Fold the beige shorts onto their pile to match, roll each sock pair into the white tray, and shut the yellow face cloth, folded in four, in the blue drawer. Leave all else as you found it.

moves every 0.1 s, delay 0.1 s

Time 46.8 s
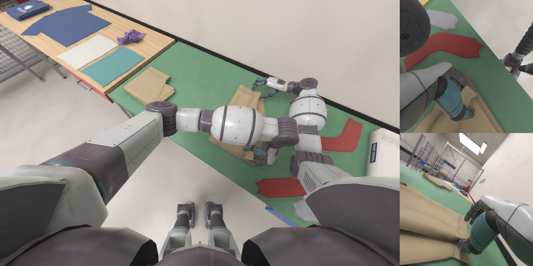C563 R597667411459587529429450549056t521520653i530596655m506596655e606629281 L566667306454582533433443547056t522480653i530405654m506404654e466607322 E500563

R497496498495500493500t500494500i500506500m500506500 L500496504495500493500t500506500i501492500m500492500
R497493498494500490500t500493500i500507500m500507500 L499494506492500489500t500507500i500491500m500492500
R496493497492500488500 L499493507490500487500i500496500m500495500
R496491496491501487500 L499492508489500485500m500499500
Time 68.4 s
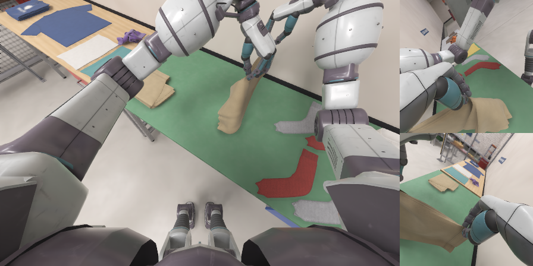C563 R582588409501600500418500557000t521551651i528572655m506572654e617598308 L548588361500600500418500557000t514446651i530435654m507430655e436578339 E500563

hold
hold
hold
hold
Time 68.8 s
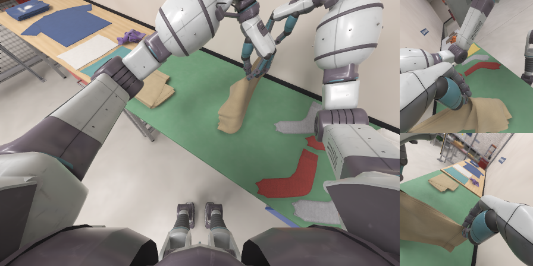C563 R582588409501600500418500557000t521551651i528572655m506572654e617598308 L548588361500600500418500557000t514446651i530435654m507430655e436578339 E500563

hold
hold
hold
hold
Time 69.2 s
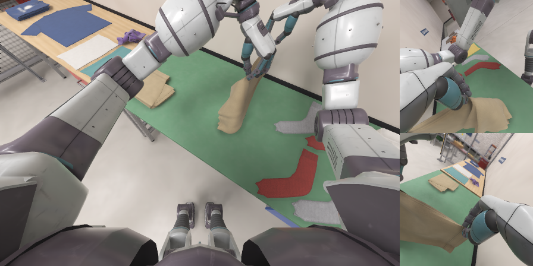C563 R582588409501600500418500557000t521551651i528572655m506572654e617598308 L548588361500600500418500557000t514446651i530435654m507430655e436578339 E500563

hold
hold
hold
hold
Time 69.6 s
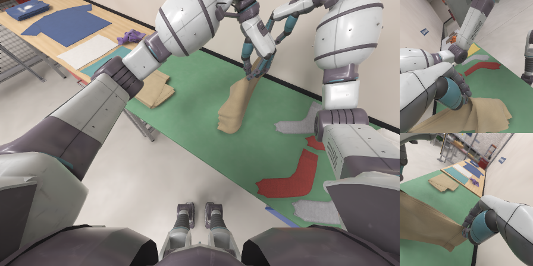C563 R582588409501600500418500557000t521551651i528572655m506572654e617598308 L548588361500600500418500557000t514446651i530435654m507430655e436578339 E500563

hold
hold
hold
hold
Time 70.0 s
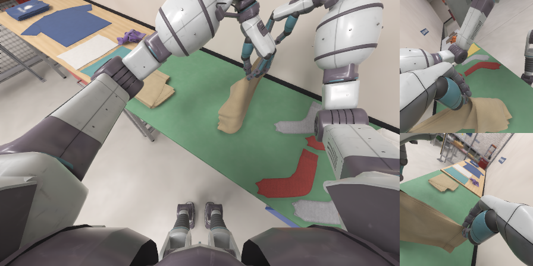C563 R582588409501600500418500557000t521551651i528572655m506572654e617598308 L548588361500600500418500557000t514446651i530435654m507430655e436578339 E500563

hold
hold
hold
hold
